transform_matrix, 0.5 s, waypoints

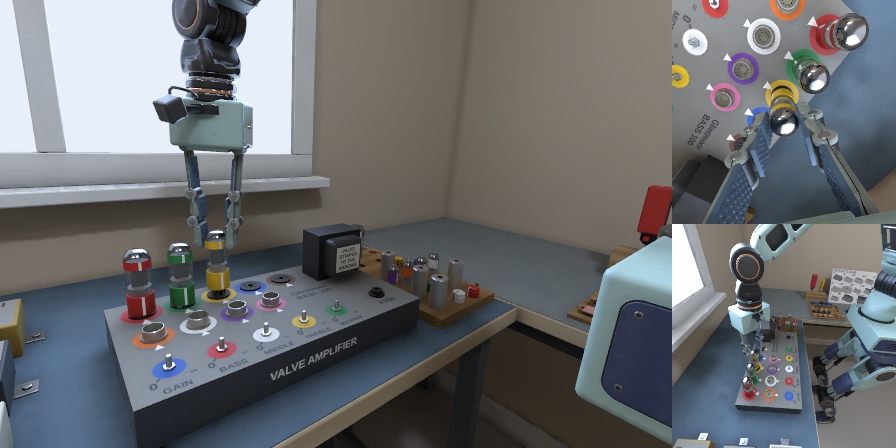R 540 220 156, 3 0 -100, 61 80 2, 30. Base. Camera 51 382 297, 76 -60 -24, -61 -79 5
matrix: -0.796 0.605 0.025 0.540 0.605 0.796 0.003 0.220 -0.018 0.018 -1.000 0.156; gripper: 0.030
base: 0.000 0.000 0.000

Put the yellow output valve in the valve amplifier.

matrix: -0.802 0.596 0.024 0.540 0.596 0.803 0.007 0.220 -0.015 0.020 -1.000 0.152; gripper: 0.019
